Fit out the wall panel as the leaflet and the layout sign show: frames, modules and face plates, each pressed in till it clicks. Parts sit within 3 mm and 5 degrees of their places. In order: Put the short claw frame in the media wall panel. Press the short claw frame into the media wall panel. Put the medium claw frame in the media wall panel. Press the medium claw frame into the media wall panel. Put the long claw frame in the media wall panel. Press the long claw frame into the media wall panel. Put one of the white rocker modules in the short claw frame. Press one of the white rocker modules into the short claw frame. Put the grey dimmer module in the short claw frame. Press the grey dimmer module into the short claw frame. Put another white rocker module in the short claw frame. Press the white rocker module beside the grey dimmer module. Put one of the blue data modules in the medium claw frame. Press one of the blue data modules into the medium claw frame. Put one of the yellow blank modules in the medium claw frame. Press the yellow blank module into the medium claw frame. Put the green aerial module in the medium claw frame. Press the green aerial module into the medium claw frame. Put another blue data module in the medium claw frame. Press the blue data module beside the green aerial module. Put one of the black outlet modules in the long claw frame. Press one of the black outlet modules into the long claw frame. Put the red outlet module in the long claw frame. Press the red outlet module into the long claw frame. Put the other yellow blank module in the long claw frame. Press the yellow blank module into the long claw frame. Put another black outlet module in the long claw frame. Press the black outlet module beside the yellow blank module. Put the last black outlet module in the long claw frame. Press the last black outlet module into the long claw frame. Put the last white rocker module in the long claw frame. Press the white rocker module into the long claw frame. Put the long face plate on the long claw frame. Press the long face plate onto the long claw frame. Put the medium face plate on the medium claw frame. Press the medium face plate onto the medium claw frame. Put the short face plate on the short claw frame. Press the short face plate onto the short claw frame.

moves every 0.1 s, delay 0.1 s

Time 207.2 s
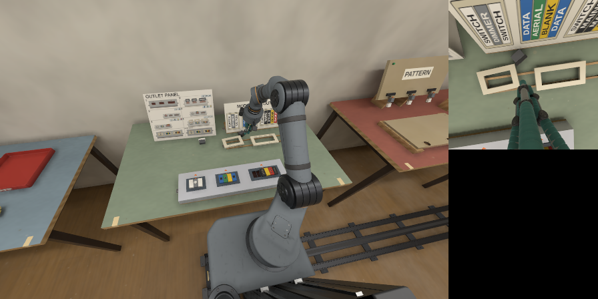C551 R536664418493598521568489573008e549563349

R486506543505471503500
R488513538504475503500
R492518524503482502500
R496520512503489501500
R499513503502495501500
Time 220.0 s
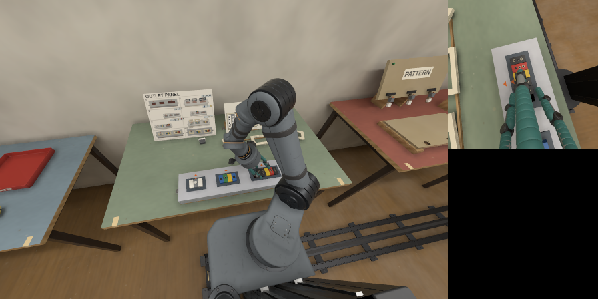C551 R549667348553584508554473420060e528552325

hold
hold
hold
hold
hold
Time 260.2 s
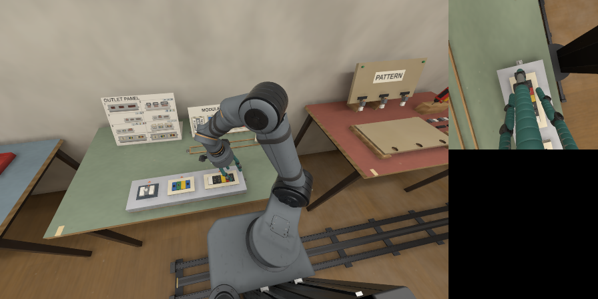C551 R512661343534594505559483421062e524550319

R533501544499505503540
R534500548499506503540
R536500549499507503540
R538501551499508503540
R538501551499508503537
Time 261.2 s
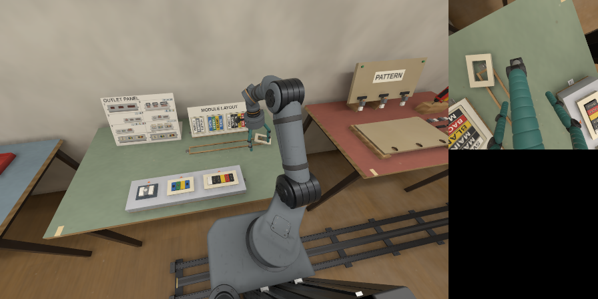C551 R551662393521597491538484409112e546562349

R536503550501507503500
R534510545501506503500
R529518538501505502500
R520523524501504501500
R511525511
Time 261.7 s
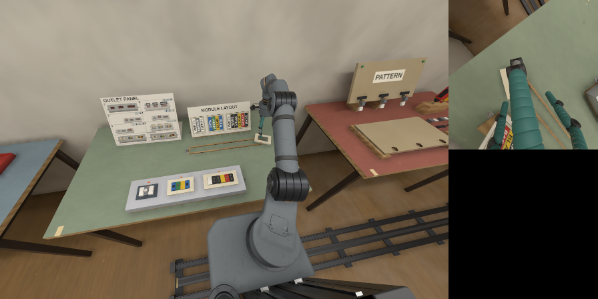C551 R570666417513598488527485405112e555585368

R504517503
hold
R499500501501500500500
hold
R500501500
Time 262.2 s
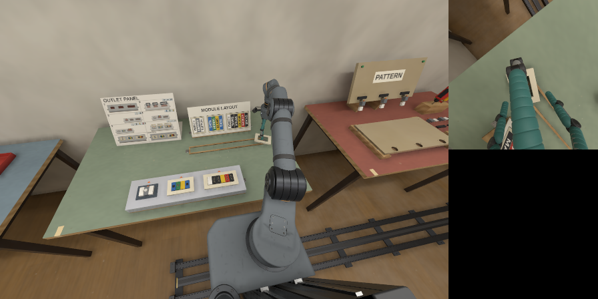C551 R573673420513598489525486404112e557591371

R500509500
R502519500
R503525500
R503524499501500500500
R502515499
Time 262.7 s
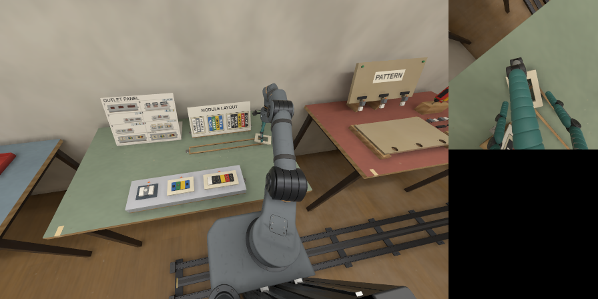C551 R574680420513598488525485404112e557594371

R501505499
hold
R500500500500500500479
R500500500
hold
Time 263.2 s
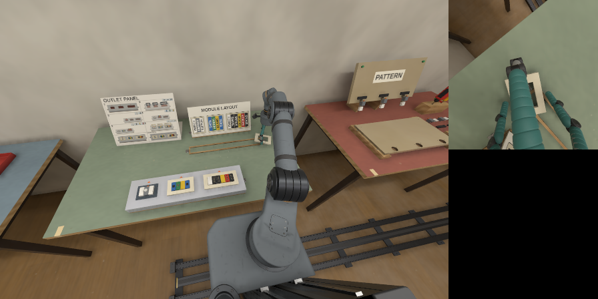C551 R575684419513599489525486404111e558595371

hold
hold
hold
hold
R500500500500500500495
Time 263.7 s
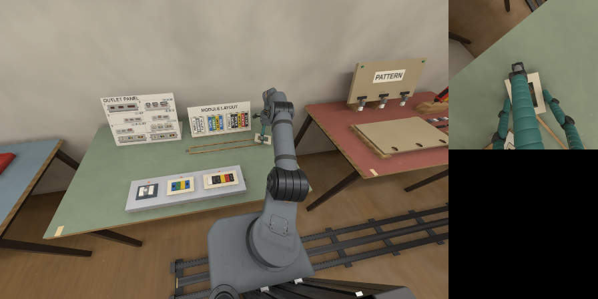C551 R574684419513599489525486404095e558595371

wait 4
R500487500
R498473499
R488461492500498500500e496471489
R476457485500497500500
R463465477500497500500
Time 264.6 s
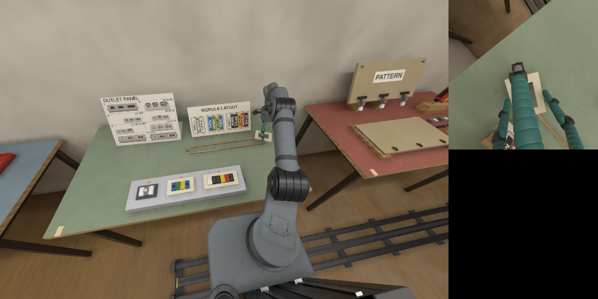C551 R572674418513599490526487404095e557587368

R452477471500498500500
R448489468499497499500
R447495468499496500500
R446499468499496500500
R445500467500497500500e473487480
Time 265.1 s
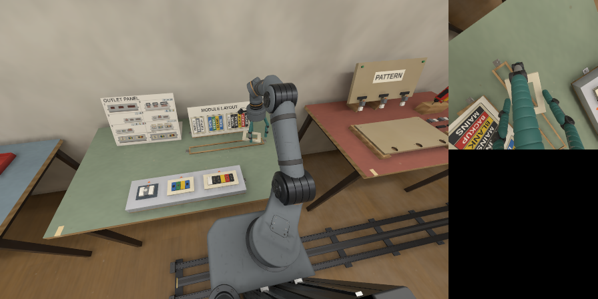C551 R548663404515599492532488406095e545568356

R446500468500496500500e474491481
R447499468500496500500
R446500468500496500500
R446500468500496500500
R446500468500495500500
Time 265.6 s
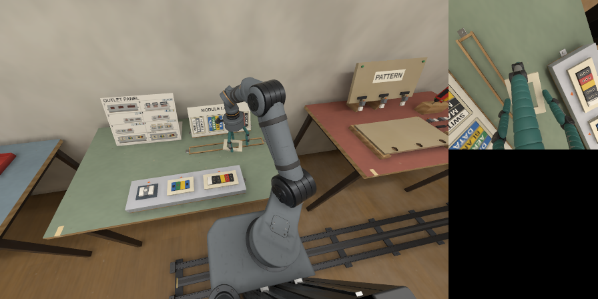C551 R517663387516598494539488409095e529562345

R447500469500495500500
R446500469500496500500
R446500469500496500500
R446500468500495500500
R446500467501495500500
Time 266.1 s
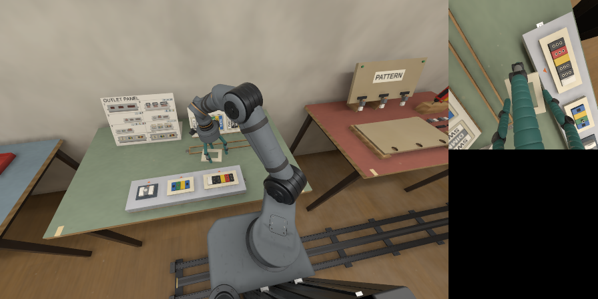C551 R487663370518598496546488412095e511561337

R446500469501496500500
R447500469500496500500
R446500469500496500500e464513485
R446500469501496500500
R447500469501496501500
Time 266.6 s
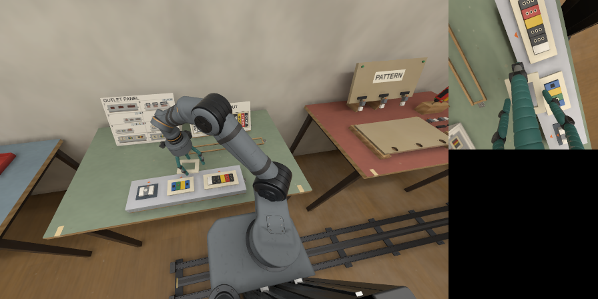C551 R457663352519598499553489416095e490565328

R446500468501496501500
R446500468501496500500
R446500468501497500500
R449500470501497501500
R455500474500497501500
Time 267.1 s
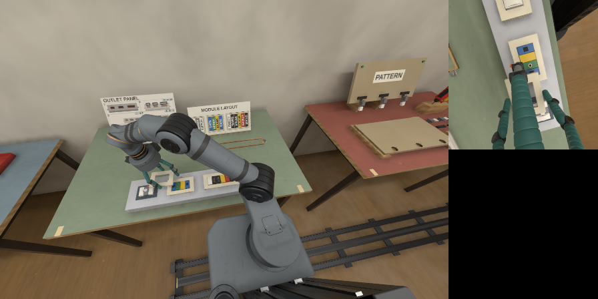C551 R427662335520598502559489420095e467573318

R466503480
R478506488
R490504495
hold
hold
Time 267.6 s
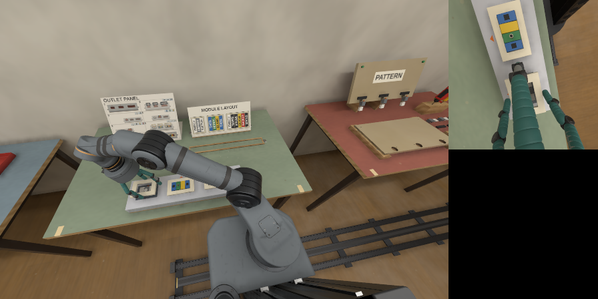C551 R411664326520598502561490421095e453580312

R500500500
hold
R499502499504499499500
R498504497509499497500
R497507495512499496500
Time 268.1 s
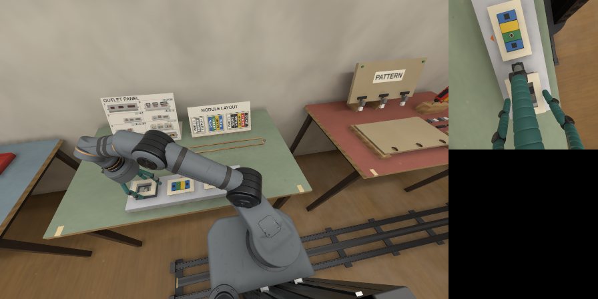C551 R411664326520598504561491421095e453580311

R497510496512500497500
R499510498508500498500
R501508500
R501505500
R502502500
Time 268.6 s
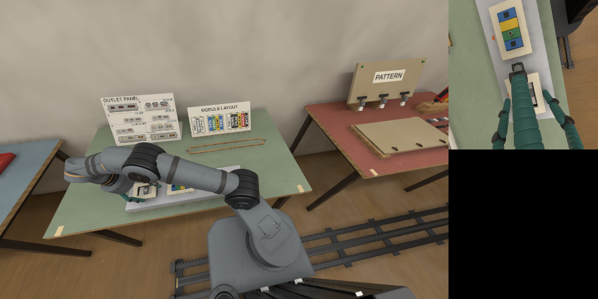C551 R410669324525595520561501421095e448583304

R503500501
R503500501
R502502502499500503500
R501503502499499506500
R501502502499499506500
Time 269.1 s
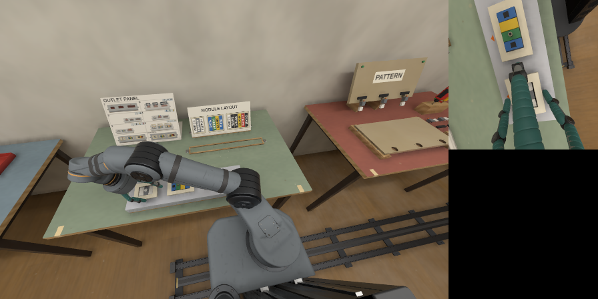C551 R411670325523595519561501421095e451582305

R500501502499500504500
R499502503497500501500
R498502503495500499500
R498502503494500499500
R499502502493500499500
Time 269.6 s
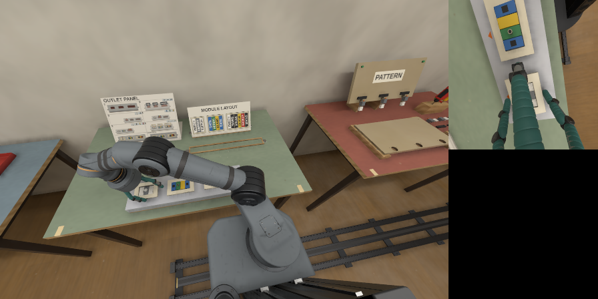C551 R411671326517597514562500422095e454581308

R500503502493500499500
R500504501495500499500
R499503500497500500500
hold
hold
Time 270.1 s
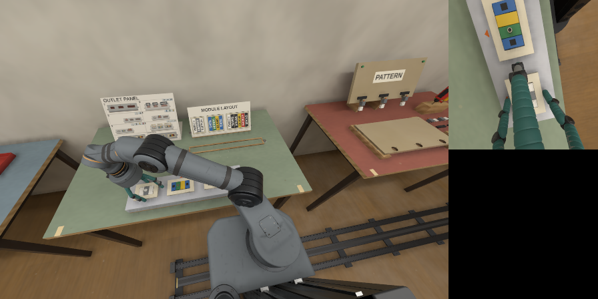C551 R411673326519598503562491422095e452584312

R500500500500500500510
R500500500500500500507
hold
hold
R500499500500500498500
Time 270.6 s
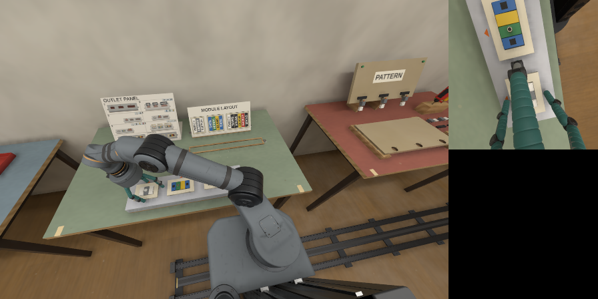C551 R411673326519598503562491422102e452584312

R498493500501500492500
R496487499503500485460e465522486
R496490497503500488500
R498497498501500495500
hold
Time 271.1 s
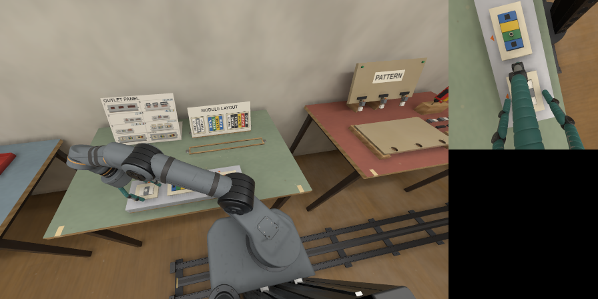C551 R410669325533594505560483422092e443590308

hold
hold
hold
hold
R501500500
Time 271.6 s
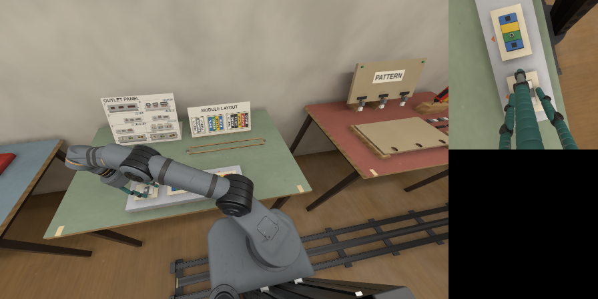C551 R410669326534594505560483422063e441590308

R501504500
R500508500
R501510500
R501512501
R501513501
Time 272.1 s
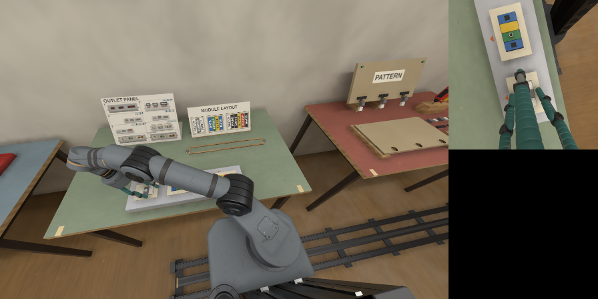C551 R409670326533594506560483422063e441591308

R501513501
hold
hold
R501515501
R502517501
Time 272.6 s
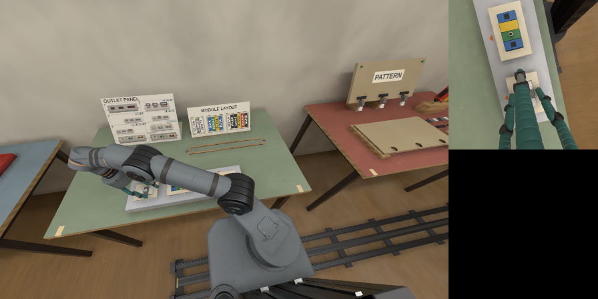C551 R409671326532595505560484422063e441591309

hold
hold
R501504501501500497505
R501490501501500497540
R501472501501500498540
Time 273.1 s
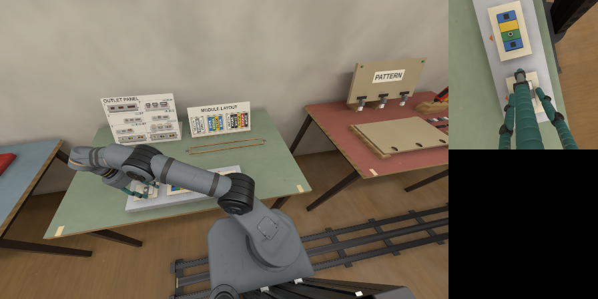C551 R410670325533594505560483422066e442590308

R502458500500500499540
R501455499500500499540
R500458500500500499540
R500465500500500499533
R501472499
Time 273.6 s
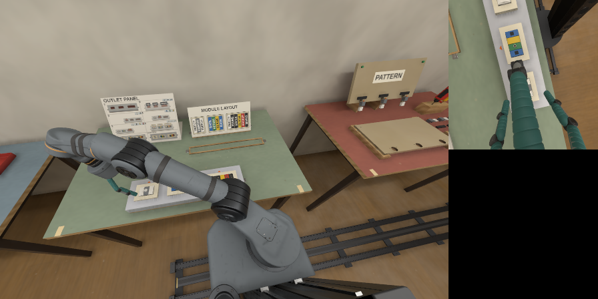C551 R410649326533594505560483422108e443581306

R501484499
hold
hold
hold
hold
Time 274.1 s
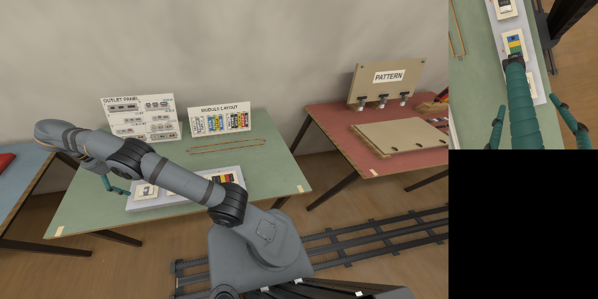C551 R411643325534594505560483422128e441579304

hold
hold
hold
hold
hold
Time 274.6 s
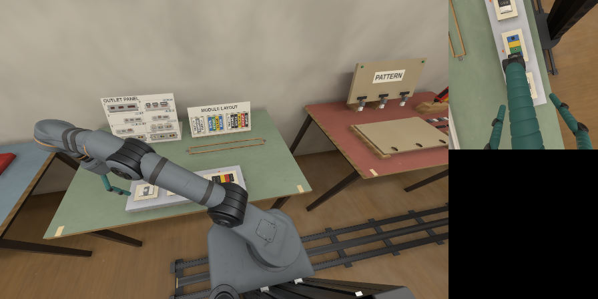C551 R410643325534594505560483422128e441579304

hold
hold
hold
hold
hold
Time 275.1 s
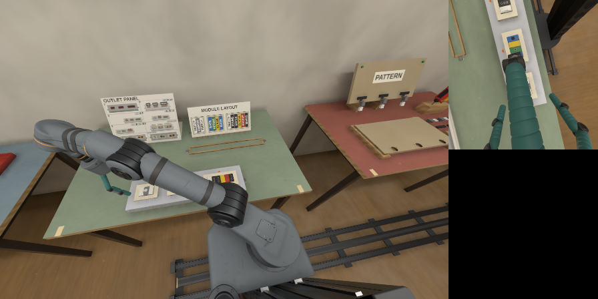C551 R410643325534594505560483422128e441579304

done
